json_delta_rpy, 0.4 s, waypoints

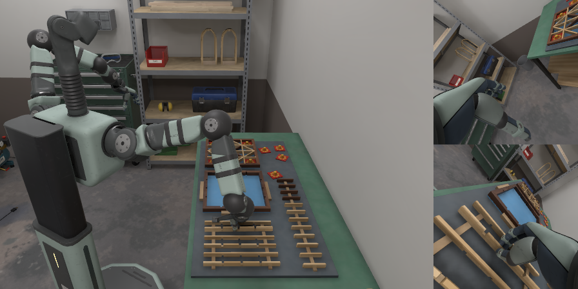R 195 -531 33, 0 0 -100, 87 50 0, 2, tips 13 33 103, 19 48 104, 6 47 105, -8 34 52. L 482 183 254, 0 0 -100, -100 0 0, 81, tips 13 10 103, 18 -89 104, 3 -89 105, -11 -90 102. Base. Camera -571 -876 834, 77 42 -48, 49 -87 1

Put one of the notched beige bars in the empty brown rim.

{"right": {"position": {"x": 8.9, "y": 1.9, "z": 30.1}, "rotation": {"roll": 0.0, "pitch": 0.1, "yaw": -3.0}, "grip": 0.00, "thumb": {"thumb_x": 0.7, "thumb_y": 10.2, "thumb_z": -3.7}, "index": {"index_x": -0.7, "index_y": -4.1, "index_z": -1.4}, "middle": {"middle_x": -0.6, "middle_y": -5.3, "middle_z": -2.5}, "ring": {"ring_x": 0.0, "ring_y": 0.0, "ring_z": -2.0}}, "left": {"position": {"x": 0.1, "y": 0.4, "z": -0.1}, "rotation": {"roll": -0.1, "pitch": 0.0, "yaw": 0.0}}, "base": {"forward": 0.1, "left": 0.0, "turn_left": 0.0}}
